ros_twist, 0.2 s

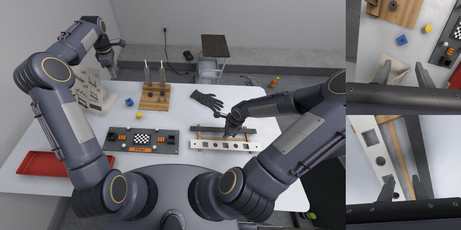R 358 -288 89, 1 0 -100, 97 -26 1, 36. L 610 307 294, 0 0 -100, -99 -15 0, 50. Base. Head 0 58. Camera 36 0 786, 53 0 -85, 0 -100 0

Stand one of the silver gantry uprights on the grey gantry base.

right_twist: {linear: {x: 0.008, y: 0.002, z: -0.003}, angular: {x: 0.00, y: 0.00, z: 0.00}}
right_gripper: {position: 0.036}
left_twist: {linear: {x: 0.010, y: 0.003, z: -0.007}, angular: {x: 0.00, y: 0.00, z: 0.00}}
left_gripper: {position: 0.050}
cmd_vel: {linear: {x: 0.195, y: 0.029}, angular: {z: -0.43}}
head: {pan: 0.00, tilt: 0.00}
